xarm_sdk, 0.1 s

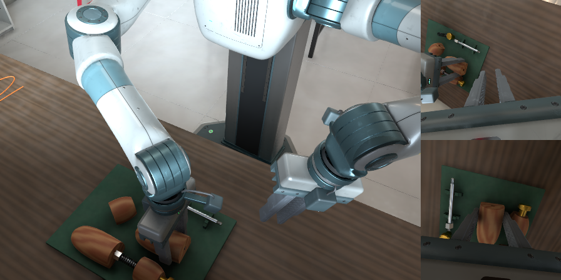R 644 188 38, 1 0 -100, 99 16 1, 57. L 539 347 162, 8 -33 -94, -57 76 -32, 23. Base. Camera 893 441 748, -56 -37 -74, -56 83 1
right.set_servo_cartesian([643.7, 187.7, 38.3, 179.7, 0.1, 99.1])
right.set_gripper_position(377)
left.set_servo_cartesian([538.9, 347.2, 162.4, -161.4, -7.4, -145.4])
left.set_gripper_position(155)
base.move(0.0, 0.0, 0.0)

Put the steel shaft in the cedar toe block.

right.set_servo_cartesian([645.2, 180.3, 74.1, 178.5, -2.0, 98.6])
right.set_gripper_position(312)
left.set_servo_cartesian([538.6, 341.6, 160.1, -160.9, -9.0, -143.5])
